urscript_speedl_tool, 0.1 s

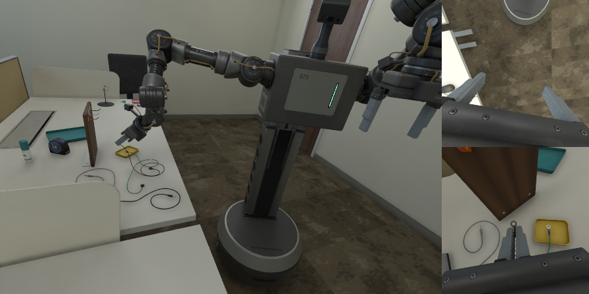R -367 445 807, -72 69 6, 9 1 100, 5. L 412 136 460, 0 100 0, 100 0 -1, 110. Camera 549, 6 45 89, 99 -13 0

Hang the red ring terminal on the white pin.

speedl(in_tool([0.104, 0.051, -0.030, 0.22, 0.57, -0.13]), a=5) # right
rq_move(254) # right
speedl(in_tool([0.000, 0.000, 0.000, 0.00, 0.00, 0.00]), a=5) # left
rq_move(0) # left
